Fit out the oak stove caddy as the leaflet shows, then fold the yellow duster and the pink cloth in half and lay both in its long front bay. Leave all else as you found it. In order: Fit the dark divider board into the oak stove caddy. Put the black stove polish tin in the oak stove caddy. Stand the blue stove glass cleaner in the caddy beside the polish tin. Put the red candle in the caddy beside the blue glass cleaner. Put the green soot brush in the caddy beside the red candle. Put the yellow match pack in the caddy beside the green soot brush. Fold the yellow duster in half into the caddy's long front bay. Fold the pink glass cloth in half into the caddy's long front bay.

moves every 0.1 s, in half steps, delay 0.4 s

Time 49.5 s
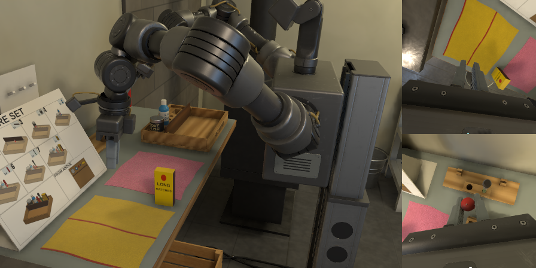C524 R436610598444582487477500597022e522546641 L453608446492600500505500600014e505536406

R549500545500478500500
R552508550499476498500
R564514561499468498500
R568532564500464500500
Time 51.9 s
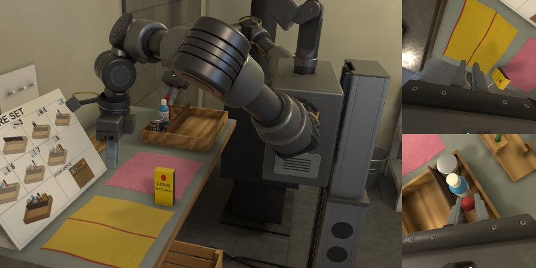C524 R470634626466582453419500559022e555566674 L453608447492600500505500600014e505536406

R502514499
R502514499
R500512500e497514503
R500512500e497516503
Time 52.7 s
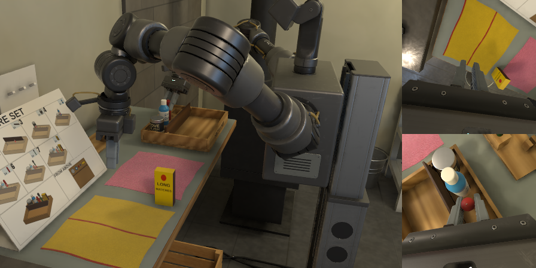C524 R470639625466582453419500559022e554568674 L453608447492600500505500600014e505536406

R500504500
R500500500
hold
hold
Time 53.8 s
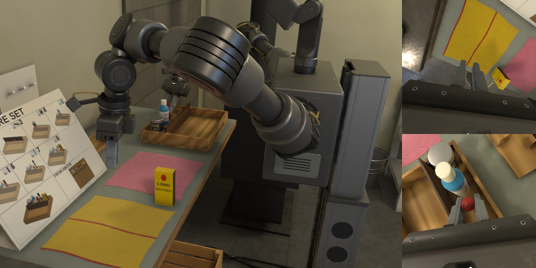C524 R470642626466582453419500559023e553571675 L453608447492600500505500600014e505535406

R516460522
R520448529500500500510
R513440527
R499442517500502500500
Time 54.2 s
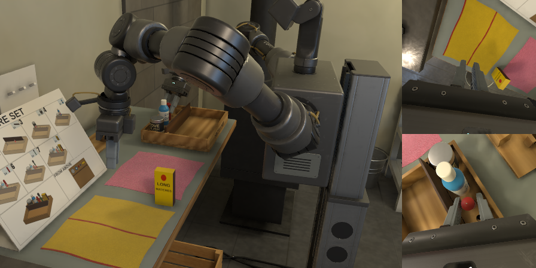C524 R470642626466582453419500559031e554571675 L453608447492600500505500600014e505535406

R468450498500504500500
R437458481502508499500
R413470466501508497500
R407480461500510500500e418472456
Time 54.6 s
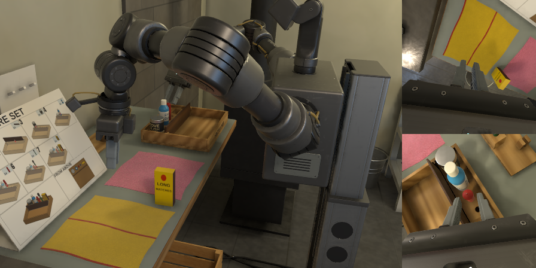C524 R473632631466582453419500559040e559568676 L453608447492600500505500600014e505535406

R419490466500508500500
R437496475501506502500
R449500479500506500500
R447504480500506500500
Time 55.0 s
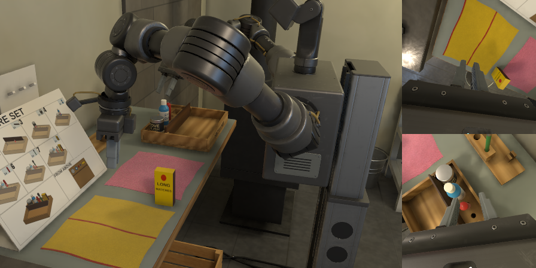C524 R463624628464582455422500562041e551563672 L453608447492600500505501600014e505535406

R430510473500508500500
R415522465501508502500
R410532463501510502500
R420536468500510500500
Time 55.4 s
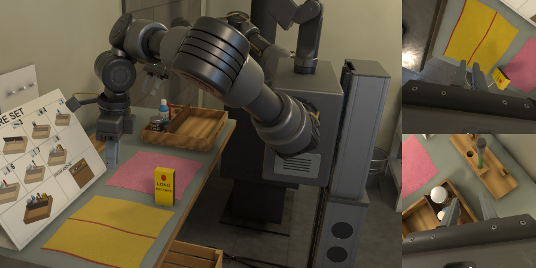C524 R449623622463582457425501566041e537560663 L453608447492600500505501600014e505535406

R442530477
R467520488501504502500
R485510494
hold
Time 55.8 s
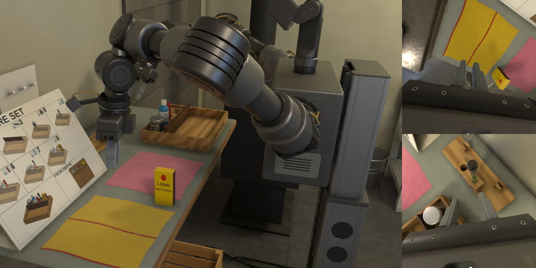C524 R435626616460582459428500570041e526562656 L453608446492600500505501600014e505535406

hold
hold
R495510497500502500493
R489520493
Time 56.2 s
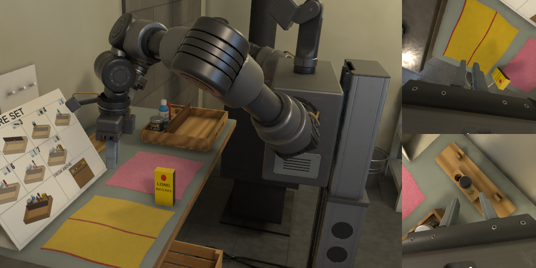C524 R427631613459582460430500572041e519565650 L453608447492600500505500600014e505535406

R482536485
R477544480500500500494
R475550477
R475548477
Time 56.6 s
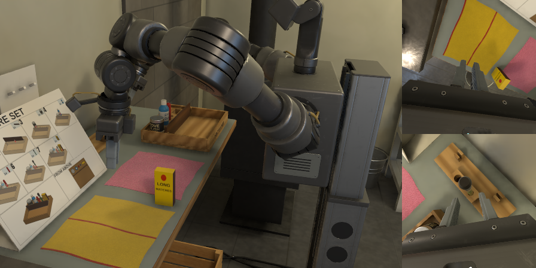C524 R426632612458582461431500572034e519566650 L453608447492600500505500600014e505535406

R481540481
R485528486
R491514492
hold
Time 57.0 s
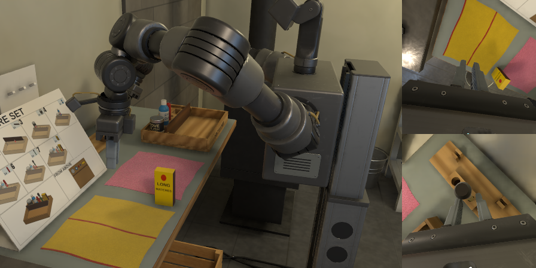C524 R422640609459582461431500572028e514571647 L453608447492600500505500600014e505536406

R500500500
R502500499500500500493
hold
hold
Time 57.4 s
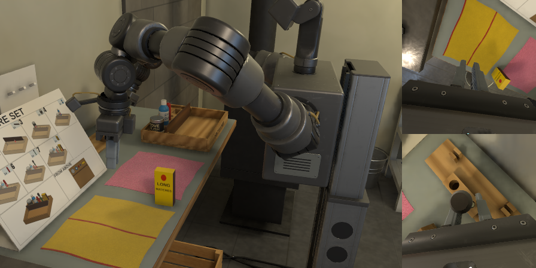C524 R419645606458582461431500573028e510575643 L453608447492600500505500600014e505535406

R501500502500500500493
R501500502500500500493
R500500500500500500493
hold
hold
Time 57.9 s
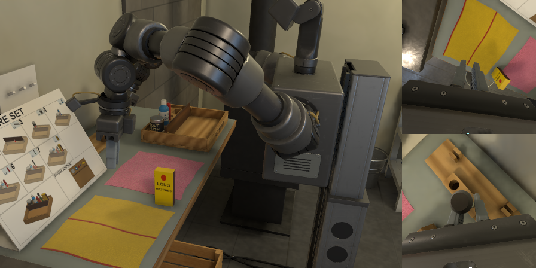C524 R419645606458582461431500573018e510575643 L453608447492600500505500600014e505536406

R500500500500500500494
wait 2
R500486500
R502468499
R504448501
R513438506500498500500
R536440520500494500500
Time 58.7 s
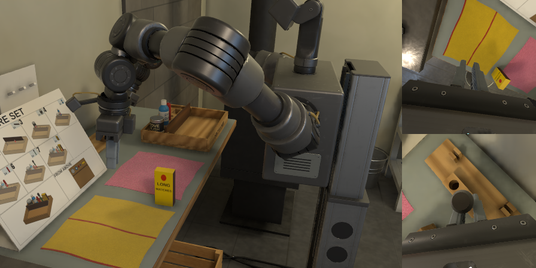C524 R419645606458582461431500573016e510575643 L453608447492600500505500600014e505536406

R562448534500490500500
R587458547497486499500
R600460553497484499500
R605462556499484498500e588468563
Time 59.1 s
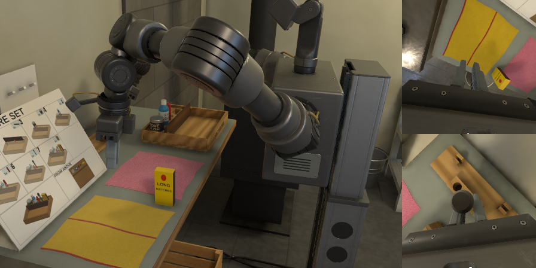C524 R420637606458582461431500572016e512570644 L453608447492600500505500600014e505536406

R607462555500484500500
R606460553500482500500
R607462555500482500500
R607468557499482498500
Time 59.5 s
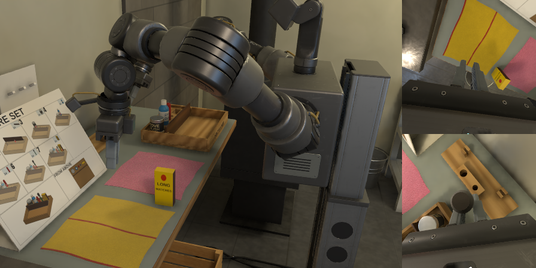C524 R437627616462582456425500566016e529562658 L453608447492600500505500600014e505536406

R605476556499482498500
R587494545499482498500
R563514532501484497500
R535532518501488497500
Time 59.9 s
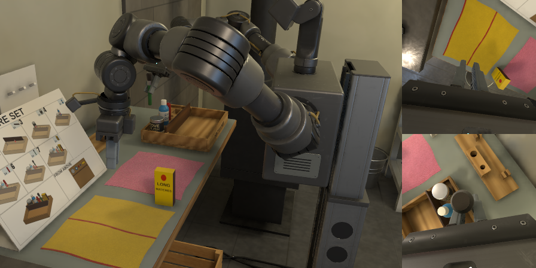C524 R454621625466581453419500558016e542559666 L453608446492600500505500600014e505536406

R513544506502492499500
R503558501500494500500
R500566500
R502560499500498500500
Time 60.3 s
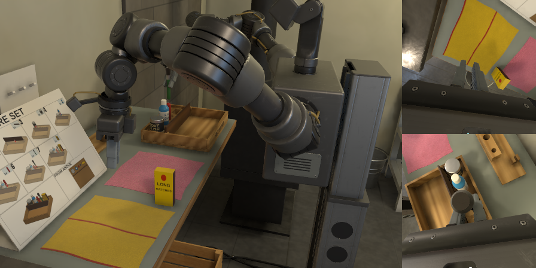C524 R472620635473582449412500548016e557560673 L453608447492600500505500600014e505535406

R502546499
R500524500
R500508500
R500500500
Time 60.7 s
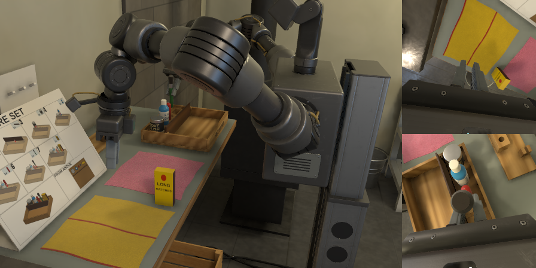C524 R473629635475582448411501545016e556564674 L453608446492600500505500600014e505535406

hold
hold
R500502500
R500506500
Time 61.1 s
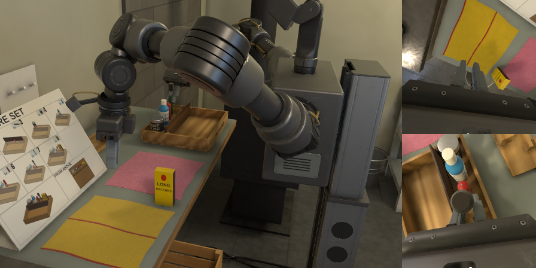C524 R473635635475582449410500544016e555567675 L453608447492600500505500600014e505535406

R500510500
R500512500
R500512500
R500512500
R500512500
R500512500
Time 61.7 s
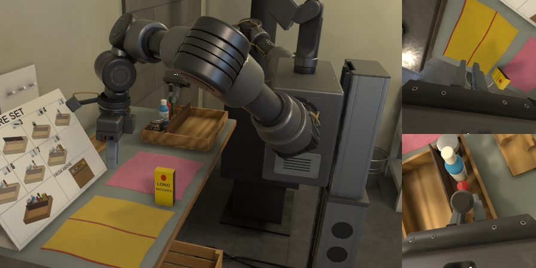C524 R473637635475582449410500544016e555568675 L453608447492600500505500600014e505535406

R500512500
R500512500
R500512500
R502512499
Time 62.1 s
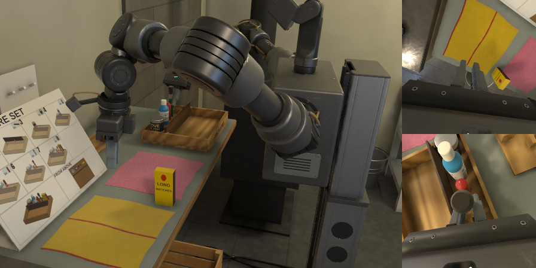C524 R473639635475582449410500544016e554569675 L453608447492600500505500600014e505535406

R502512499
R500512500
R500512500
R500510500
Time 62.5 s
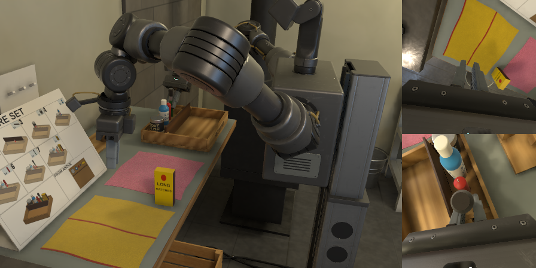C524 R473641635475582449410500544016e554570675 L453608447492600500505500600014e505535406

hold
hold
R500500500501500502510
R500500500501500502508
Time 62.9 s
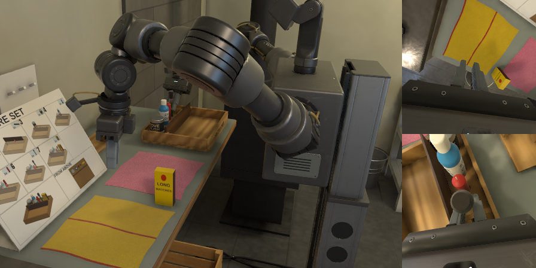C524 R473644635475582448410500544016e554572675 L453608447492600500505500600014e505535406

R500500500500500500500
hold
hold
R501492504
